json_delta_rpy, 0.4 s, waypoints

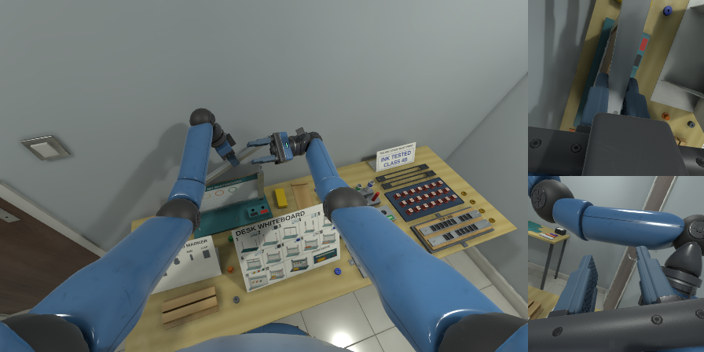R 600 32 493, -39 90 19, 82 25 52, 45. L 701 116 345, 10 -33 -94, -89 -45 7, 20. Base. Head 0 52. Camera 107 0 997, 62 0 -78, 0 -100 0

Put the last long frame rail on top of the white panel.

{"right": {"position": {"x": -0.3, "y": 0.0, "z": 0.1}}, "left": {"position": {"x": 5.0, "y": 20.5, "z": -26.8}, "rotation": {"roll": 16.8, "pitch": 4.3, "yaw": 1.5}, "grip": 0.11}, "head": {"pan": 0.1, "tilt": 0.1}}
